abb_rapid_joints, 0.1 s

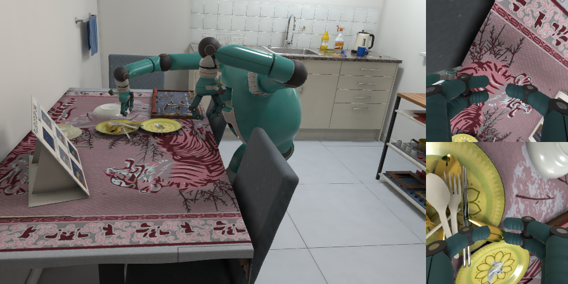R joints 100 46 -71 66 -103 104 -24, 596 -244 77, -13 -32 -94, -40 -85 35, 17, tips 0 -18 130, 12 17 131, -12 17 131. L joints 108 113 -69 99 -71 103 34, 402 498 288, 0 0 -100, 94 34 0, 21, tips 0 20 130, 12 -18 130, -12 -18 130. Torso joints 399. Base. Camera 760 1609 690, -30 -87 -38, -95 31 6
T_ROB_R: MoveAbsJ [100.3,46.3,-71.0,66.2,-103.0,104.3,-24.0], vmax, fine, tool0;
T_ROB_R: g_MoveTo 17.2;
T_ROB_R: Set_thumb [0.0,-17.7,129.8];
T_ROB_R: Set_index [11.5,16.6,130.7];
T_ROB_R: Set_middle [-11.5,16.5,130.9];
T_ROB_L: MoveAbsJ [108.4,113.3,-68.9,99.0,-71.0,102.5,34.3], vmax, fine, tool0;
T_ROB_L: g_MoveTo 21.4;
T_ROB_L: Set_thumb [0.0,20.2,129.7];
T_ROB_L: Set_index [11.5,-18.4,130.3];
T_ROB_L: Set_middle [-11.5,-18.3,130.3];
Set_torso [399.5];
Set_base [0.0,0.0,0.0];

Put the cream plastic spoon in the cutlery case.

T_ROB_R: MoveAbsJ [103.5,35.1,-73.1,50.2,-105.2,103.0,-27.1], vmax, fine, tool0;
T_ROB_R: Set_thumb [0.0,-17.7,129.7];
T_ROB_R: Set_index [11.5,16.7,130.6];
T_ROB_R: Set_middle [-11.5,16.6,130.8];
T_ROB_L: MoveAbsJ [108.4,113.3,-68.9,99.0,-70.9,102.5,34.3], vmax, fine, tool0;
T_ROB_L: g_MoveTo 21.5;
T_ROB_L: Set_thumb [0.0,20.7,129.7];
T_ROB_L: Set_index [11.5,-18.5,130.2];
T_ROB_L: Set_middle [-11.5,-18.4,130.3];
